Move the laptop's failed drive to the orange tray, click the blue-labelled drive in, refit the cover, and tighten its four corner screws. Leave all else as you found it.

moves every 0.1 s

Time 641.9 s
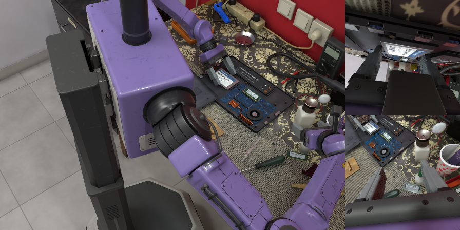C551 R598728429492557582599500510070e548685322 L548766515548567444575501566077e457676558

R479504511493499496500 L500491500
R459509522485497492500 L500485500
R443512531479495488500 L499476501
R436512535477494486500 L496468502501500500500
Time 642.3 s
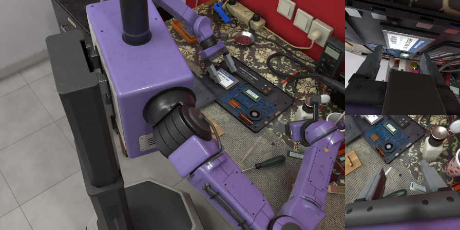C551 R586731435494569572599493515070e549683322 L548761515549567444575500566077e456674558

R433511536476494486500 L482465507505501503500
R433511536475494486500e527511540 L465469513510501506500
R434511535475493487500 L447482520516501509500
R435510535475493487500 L434495526520501512493
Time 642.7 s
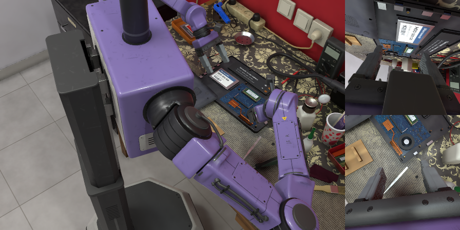C551 R565735447500586551596485525070e556685333 L538752519544575451576498565077e446666558

R435510535475492488500 L426505530523501514500
R434510535474491488500 L422509532524501515500
R434510535473491489500 L420510532525502516500e457469483
R434509534473491490500e517488615 L419510532525502516500e462467482
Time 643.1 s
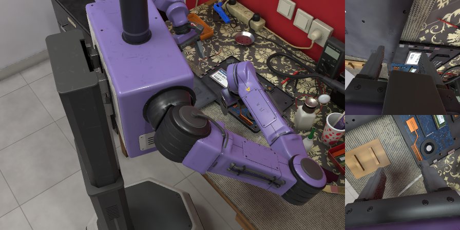C551 R547738456506595530591483536070e567686359 L517754527533589469577494563070e431657554

R434509532470489491500e502483622 L418509533524502517500
R436510530468488492500 L418509533524502517500
R439517529472490494500 L418508533524502517500
R444527528479493496500 L418507533524502517500
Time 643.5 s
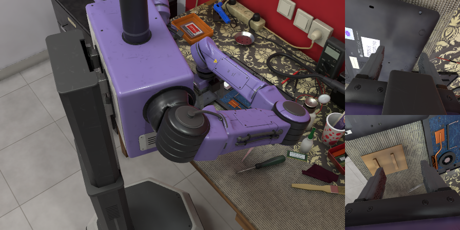C551 R528741466514599499585489551070e566681396 L492757537516598492580492560070e421647548

R458545521488496498500 L417506533523502518500
R474557512 L422505531522502517500
R488549505 L442503522516502513500
L466501513510501508500
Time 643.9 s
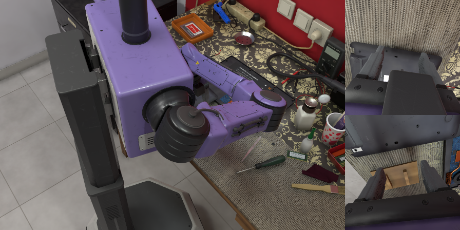C551 R517757471516598488583493555070e556687410 L467759547499599516582492556070e416640543

hold
hold
hold
hold
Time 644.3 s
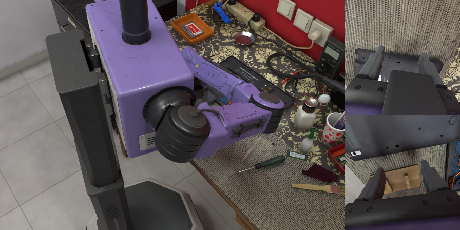C551 R517759472516598489583493555070e555689410 L465759548497598518583492556070e416639542

L522497491500500501505
L545494483
L566492475
L574491472
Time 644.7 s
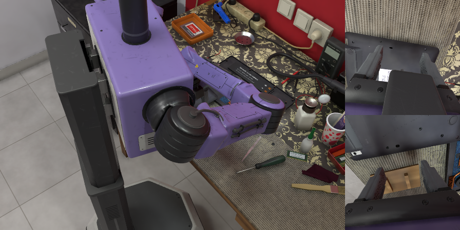C551 R517759471516598489583493555070e555689410 L478757543496598518583493556075e420644547

L576491471
L577492470500500499500
L577494469498499498500
L577497468495498497500
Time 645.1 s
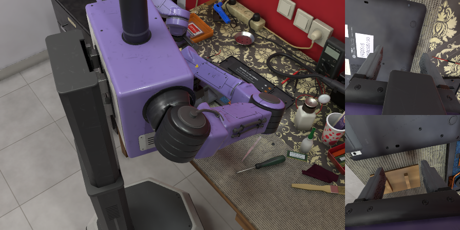C551 R517759471516598489583493555070e555689410 L502755535496598517582493556075e435659556

L578500467491497495500
L579502467487496493500e555537505
L579505466484495492500e552533501
L578507466483495492500e550532497
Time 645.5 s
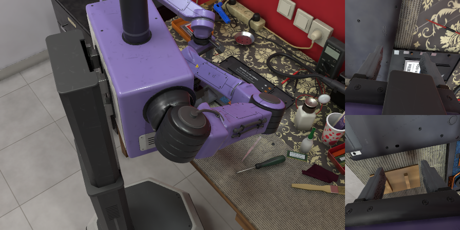C551 R517759471516598489583493555070e555689410 L526756525502600505579496561075e453671559

L578508466482494492500e550531493
L575508468483494492500
L555506476487496494500
L532504486
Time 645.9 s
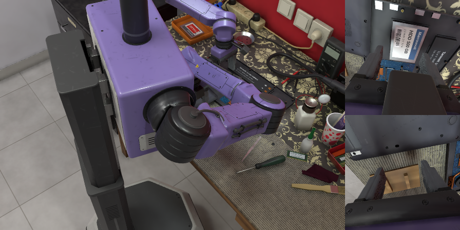C551 R517759471515598489583493555070e555689410 L547759515508599489576501565075e468680556

hold
R499500500
L501500500
hold
